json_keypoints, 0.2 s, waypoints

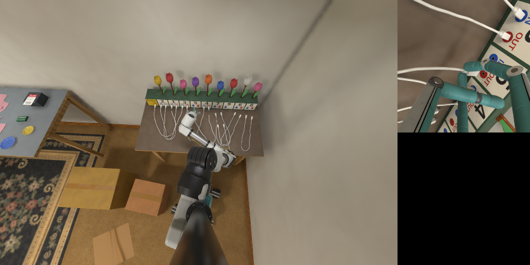R 225 -672 914, 9 -63 -77, 13 -76 64, 35, tips 0 54 154, 8 2 198, -9 2 198. Base. Head -72 66. Camera -10 -65 1991, 12 -38 -91, -95 -31 0
{"arm": {"points": [214.2, -596.7, 1006.0, 221.8, -651.7, 896.2, 228.8, -693.2, 931.0], "thumb": [0.0, 53.7, 154.5], "index": [8.3, 1.8, 198.0], "middle": [-8.8, 2.2, 197.9]}, "base": [0.0, 0.0, 0.000], "head": [-1.260, 1.151]}

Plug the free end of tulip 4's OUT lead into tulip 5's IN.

{"arm": {"points": [231.4, -627.0, 992.7, 246.6, -686.1, 887.5, 254.4, -715.7, 912.7], "thumb": [0.0, 52.9, 154.0], "index": [-1.5, -0.6, 194.6], "middle": [1.4, 0.0, 194.3]}, "base": [0.0, -0.1, 0.000]}
